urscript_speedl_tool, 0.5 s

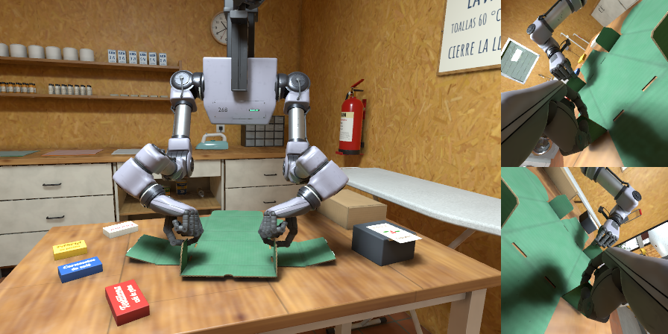R -150 327 707, 21 92 -32, 98 -20 6, 0, tips 15 38 107, 21 51 110, 5 44 68, -11 40 60, -27 38 55. L 61 327 708, -20 92 -32, 98 19 -6, 0, tips 15 -37 107, 21 -51 109, 5 -44 68, -11 -40 60, -27 -37 55. Base. Camera 380, 0 17 98, 100 -2 0

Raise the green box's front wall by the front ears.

speedl(in_tool([0.056, 0.001, -0.004, 0.01, -0.64, -0.13]), a=5) # right
rq_move(255) # right
set_thumb([0.000, 0.000, 0.000]) # right
set_index([-0.002, -0.002, -0.001]) # right
set_middle([0.000, 0.000, -0.007]) # right
set_ring([0.000, 0.002, -0.004]) # right
set_little([0.000, 0.003, -0.006]) # right
speedl(in_tool([0.055, -0.002, -0.004, 0.01, -0.63, 0.14]), a=5) # left
rq_move(255) # left
set_thumb([0.000, 0.000, 0.000]) # left
set_index([0.000, 0.002, 0.000]) # left
set_middle([0.000, 0.000, -0.007]) # left
set_ring([0.000, -0.002, -0.003]) # left
set_little([0.000, -0.002, -0.004]) # left
set_base([0.000, 0.000, 0.000])
